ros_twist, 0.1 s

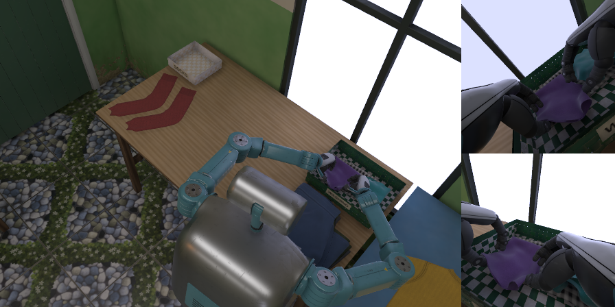R 663 -122 50, 11 55 -83, 99 -10 7, 29, tips 15 25 125, 21 69 126, 4 69 125. L 668 -17 50, 13 -16 -98, -98 15 -15, 31, tips 15 -24 124, 21 -70 125, 4 -70 125. Base. Camera -381 -228 1538, 48 33 -82, 60 -80 3

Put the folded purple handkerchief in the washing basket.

right_twist: {linear: {x: -0.002, y: -0.020, z: 0.013}, angular: {x: -0.08, y: 0.05, z: 0.00}}
right_gripper: {position: 0.030}
right_thumb: {thumb_x: 0.000, thumb_y: 0.000, thumb_z: 0.000}
right_index: {index_x: 0.000, index_y: 0.000, index_z: 0.000}
right_middle: {middle_x: 0.000, middle_y: 0.000, middle_z: 0.000}
left_twist: {linear: {x: -0.018, y: -0.003, z: 0.002}, angular: {x: 0.00, y: 0.29, z: 0.00}}
left_gripper: {position: 0.035}
left_thumb: {thumb_x: 0.000, thumb_y: 0.011, thumb_z: 0.000}
left_index: {index_x: 0.000, index_y: -0.014, index_z: 0.000}
left_middle: {middle_x: 0.000, middle_y: -0.013, middle_z: 0.000}
cmd_vel: {linear: {x: 0.000, y: 0.000}, angular: {z: 0.00}}
